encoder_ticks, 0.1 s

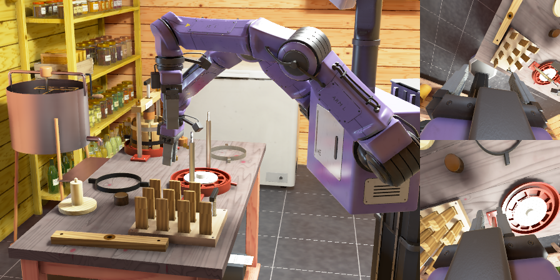R joints 137 -12 -36 103 60 -53 -14, 500 -413 132, 11 -6 -99, -41 -91 1, 30. L joints 143 -10 42 55 17 -109 75, 522 -33 364, 0 0 -100, 0 -100 0, 94. Torso joints 701. Base. Camera 623 1319 712, -14 -95 -28, -99 14 0
3603,1909,1642,3223,2729,1446,1884,30,3670,1932,2526,2679,2246,809,2902,94,701,0,0,2048

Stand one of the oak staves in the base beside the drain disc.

3626,1889,1749,3142,2632,1368,2078,30,3670,1932,2526,2678,2247,807,2902,94,700,0,0,2048
